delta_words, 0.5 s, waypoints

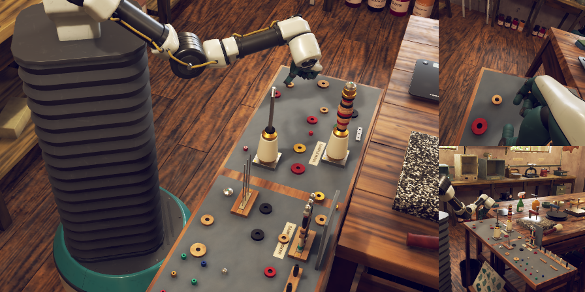R 235 962 1357, -27 94 19, 61 2 79, 21, tips 17 22 107, 17 71 108, 7 43 74, -10 40 66, -22 39 60. Base. Camera 1895, 1 67 74, 100 -1 0

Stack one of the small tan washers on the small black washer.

R right 1 down 49 away 64 cw 5 tipright 1 close 1t499500500i500500500m500500500r500500499l500500500 B500500500
